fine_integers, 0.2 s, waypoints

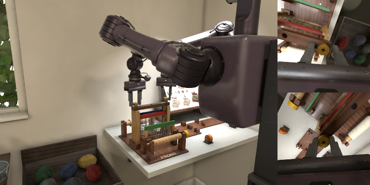R 534 -43 261, 0 0 -100, 70 72 0, 29. L 534 159 257, 0 0 -100, -20 98 0, 46. Base. Camera -376 645 537, 85 -48 -21, -49 -87 0
53353,-4343,26135,11769,29095,-44,2872,53383,15912,25665,-3107,31233,-70,4594,0,0,0

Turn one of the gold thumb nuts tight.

53356,-4350,25961,11770,29095,-39,0,53353,15901,25685,-3107,31237,-82,4593,4,-2,4
